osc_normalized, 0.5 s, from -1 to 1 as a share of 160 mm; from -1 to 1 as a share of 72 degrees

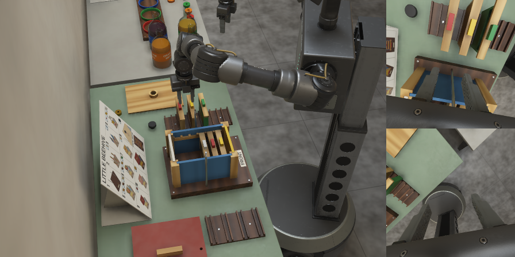R 449 -283 1089, 0 0 -100, -18 -98 0, 70. L 559 109 989, -1 0 -100, -94 -33 1, 40. Base. Camera 247 1534 2382, 14 -67 -73, -99 -17 -3

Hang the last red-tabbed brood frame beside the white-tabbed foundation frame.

[0.000, 0.000, 0.000, 0.000, 0.000, 0.000, -0.27, 0.248, -0.402, -0.378, 0.000, 0.000, 0.000, 0.28, 0.000, 0.000, 0.000]
